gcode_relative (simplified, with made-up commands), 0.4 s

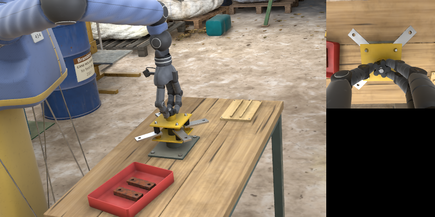R 677 -222 154, 0 0 -100, 35 94 -1, 25, tips 0 -25 176, 15 21 177, -15 24 178. Base. Camera 975 -1810 816, -18 91 -37, 98 15 -12

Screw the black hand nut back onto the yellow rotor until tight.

G91 G1 X0.0 Y0.1 Z1.0 A0.0 B0.0 C0.0 S26.3
M100 (thumb) 0.0 -22.5 8.5
M100 (index) 0.0 14.5 4.5
M100 (middle) 0.0 17.3 5.5
